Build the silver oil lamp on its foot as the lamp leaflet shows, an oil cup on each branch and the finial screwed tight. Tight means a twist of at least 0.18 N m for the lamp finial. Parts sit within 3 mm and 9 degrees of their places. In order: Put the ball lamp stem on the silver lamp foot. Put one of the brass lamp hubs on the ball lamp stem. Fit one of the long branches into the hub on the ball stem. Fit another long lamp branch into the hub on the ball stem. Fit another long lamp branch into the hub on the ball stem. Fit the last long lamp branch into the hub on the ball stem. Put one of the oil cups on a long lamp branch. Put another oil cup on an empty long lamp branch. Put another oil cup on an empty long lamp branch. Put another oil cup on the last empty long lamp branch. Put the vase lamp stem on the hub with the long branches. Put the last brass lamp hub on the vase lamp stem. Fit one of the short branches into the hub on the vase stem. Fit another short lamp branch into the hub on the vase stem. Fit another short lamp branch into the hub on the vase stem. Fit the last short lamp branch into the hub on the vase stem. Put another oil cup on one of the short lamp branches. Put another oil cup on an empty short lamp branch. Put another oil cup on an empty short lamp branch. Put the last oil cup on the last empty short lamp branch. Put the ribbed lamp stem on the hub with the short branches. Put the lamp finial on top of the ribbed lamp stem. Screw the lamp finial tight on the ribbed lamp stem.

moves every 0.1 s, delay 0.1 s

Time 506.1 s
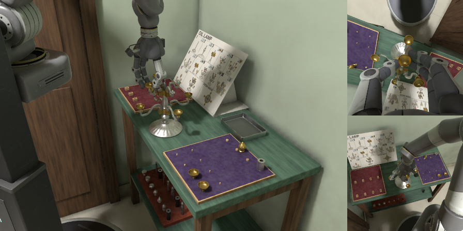C531 R479622515499600501433499574021t500475676i530515678m500519678r470610667e449474464

hold
Rt500502500i500499500m500498499
Rt500501500m500499500
Rt500499500i500501500m500501500
Rt500498500i500502500m500503500
Rt500496500i500504500m500504500
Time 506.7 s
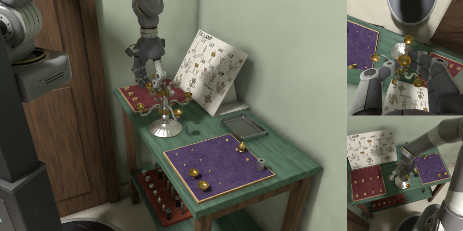C531 R479622515499600501433499574022t500474676i530516678m500519678r470610667e449474464

Rt500495500i500505500m500505500
Rt500489500i500515500m500512500r500507495
Rt500493500i500514500r500510493
Rr500509493
Rr500507494
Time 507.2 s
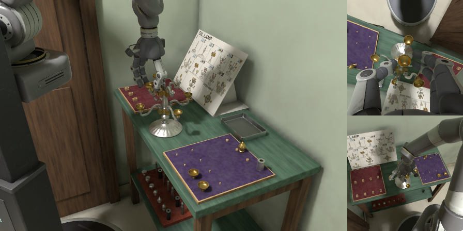C531 R479622515499600501433499574044t500465676i530531678m500532678r470618662e449474464

Rr500505496
hold
Rr500502499
hold
hold
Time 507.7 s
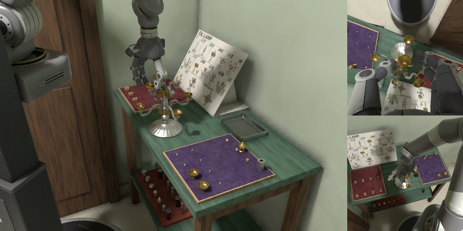C531 R479622515499600501433499574046t500464676i530533678m500533678r470625657e449474464

R499491501
R499482500
R500474494500503499500
R503472487500508499500
R508481480500512500500
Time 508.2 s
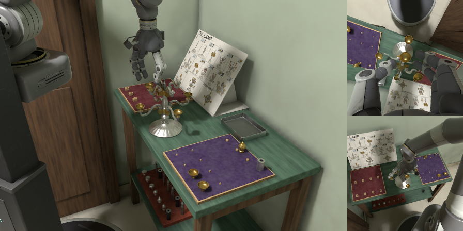C531 R480613513501600501435500576046t500464676i530533678m500533678r470624657e443470462

R512492474500516501500
R515499471500517501500
R514501471500517500500
R514504471500517500500
R515507471500517500500
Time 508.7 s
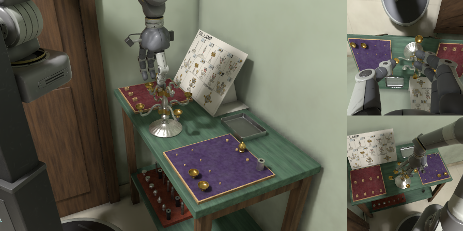C531 R486610499500600501461499592046t500464676i530533678m500533678r470624657e437466457

R516508471500518500500e507504489
R515508472500518500500e507504490
R514508472500517500500e506505492
R514509471499516499500e506505492
R514513471499516499500
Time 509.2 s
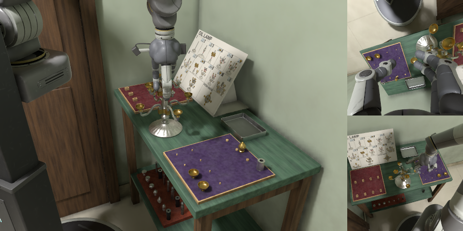C531 R494614483500600501494499600046t500464676i530533678m500533678r470624657e440469452

R514517471500516500500
R515522471500515500500
R516526471500514500500
R516527473500513499500
R516526473499513499500
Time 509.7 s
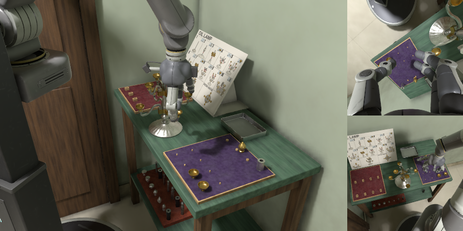C531 R502626467500600501523499597046t500464676i530533678m500533678r470624657e449476446

R515526471499513499500
R514526470500514500500
R515525470500514500500
R516525472500514499500
R516529477500513499500
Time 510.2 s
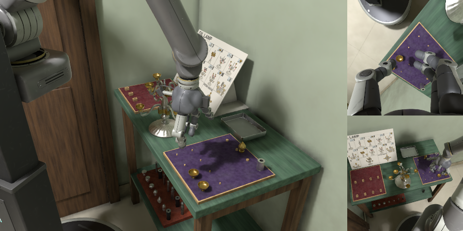C531 R511641451500600501548499588046t500464676i530533678m500533678r470624657e460487440

R515533480499512499500
R512531485499509499500
R508526490500507499500
R504519495
R501513499
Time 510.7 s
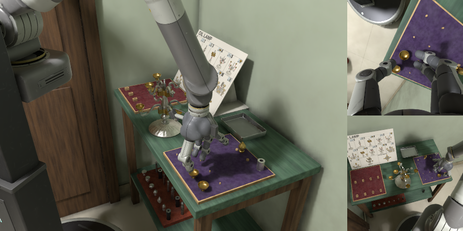C531 R517657443501600501563499577046t500464676i530533678m500533678r470624657e469501436

R500507501
hold
hold
hold
R500502500
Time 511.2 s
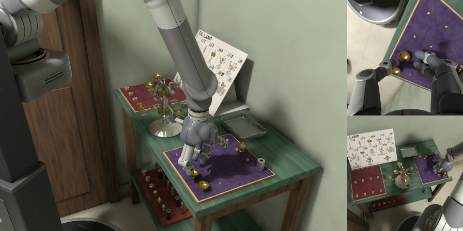C531 R518659443501600501563499578046t500464676i530533678m500533678r470624657e471503436

R499504500
R499505500
R499507500500500501500
R499508499
R499508499
